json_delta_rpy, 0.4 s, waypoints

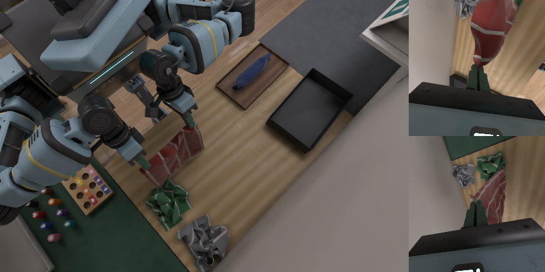R 469 -129 341, 48 0 -88, -88 0 -48, 2. L 466 49 339, 46 -1 -89, -89 0 -46, 2. Base. Camera 690 -111 1004, -23 23 -94, 70 71 0

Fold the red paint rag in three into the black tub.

{"right": {"position": {"x": 0.7, "y": -0.3, "z": 1.9}, "rotation": {"roll": 0.1, "pitch": -0.1, "yaw": 0.0}, "grip": 0.00}, "left": {"position": {"x": 0.1, "y": -0.3, "z": 0.6}, "rotation": {"roll": 0.1, "pitch": -0.1, "yaw": 0.0}, "grip": 0.00}, "base": {"forward": 0.0, "left": 0.3, "turn_left": 0.0}}
